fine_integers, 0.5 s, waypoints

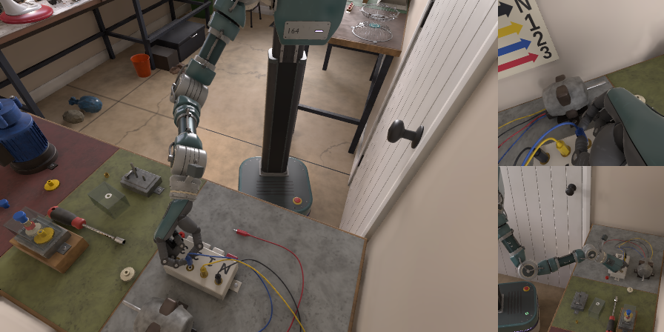R 719 -279 68, 62 47 -63, 59 -81 -2, 1, tips 15 34 106, 18 56 109, 7 45 62, -11 43 55, -22 42 51. Base. Camera 970 -160 655, -67 1 -74, 0 100 2
71911,-27883,6780,-24799,-7948,-11665,137,1457,3407,10649,1836,5597,10928,661,4491,6212,-1069,4301,5539,-2217,4189,5067,0,0,0

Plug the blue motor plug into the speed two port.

72111,-27883,5780,-24818,-7963,-11648,0,1700,4340,10122,2076,4302,10040,663,4557,6138,-1087,4316,5518,-2183,4235,4993,3,-39,-8
